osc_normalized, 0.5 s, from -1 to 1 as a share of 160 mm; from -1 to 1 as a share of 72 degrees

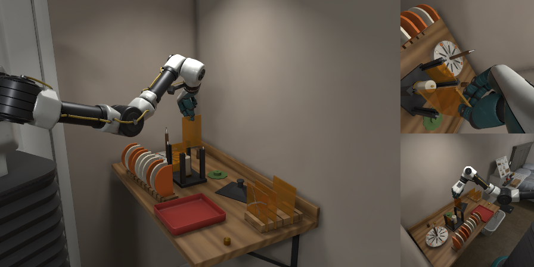R 676 -264 289, 27 -20 -94, 38 92 -8, 0, tips 17 42 123, 21 57 124, 4 55 122, -10 40 66, -22 39 60. Base. Camera -505 -1027 666, 81 50 -30, 52 -85 -1

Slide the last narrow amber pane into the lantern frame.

[-0.007, -0.004, -0.066, -0.005, 0.009, 0.007, 1.00, 0.000, 0.000, 0.000, 0.000, 0.000, 0.000, 0.000, 0.000, 0.000, 0.000, 0.000, 0.000, 0.000, 0.000, 0.000, 0.000, 0.000, 0.000]
